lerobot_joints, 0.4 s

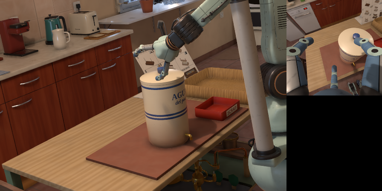R joints -58 -14 132 -77 59 -120, 358 190 400, 83 -15 -53, -47 -71 -53, 115, tips 0 -67 147, 56 33 147, -56 33 147. Torso joints 270. Base. Camera -758 1313 814, 69 -65 -32, -71 -69 -13
{"j1.pos": -57.7, "j2.pos": -14.1, "j3.pos": 132.3, "j4.pos": -77.1, "j5.pos": 59.4, "j6.pos": -119.8, "grip.pos": 81, "thumb_x.pos": 0.0, "thumb_y.pos": -66.8, "thumb_z.pos": 146.6, "index_x.pos": 56.0, "index_y.pos": 32.5, "index_z.pos": 146.7, "middle_x.pos": -56.1, "middle_y.pos": 32.5, "middle_z.pos": 146.7, "t1.pos": 269.9, "forward.pos": 0.0, "left.pos": 0.0, "turn_left.pos": 0.0}

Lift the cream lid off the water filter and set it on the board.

{"j1.pos": -52.4, "j2.pos": -14.0, "j3.pos": 126.8, "j4.pos": -65.9, "j5.pos": 59.0, "j6.pos": -92.3, "grip.pos": 61, "thumb_x.pos": 0.0, "thumb_y.pos": -55.9, "thumb_z.pos": 146.8, "index_x.pos": 40.9, "index_y.pos": 24.2, "index_z.pos": 146.9, "middle_x.pos": -40.9, "middle_y.pos": 24.2, "middle_z.pos": 146.9, "t1.pos": 269.9, "forward.pos": -0.1, "left.pos": 0.0, "turn_left.pos": 0.0}
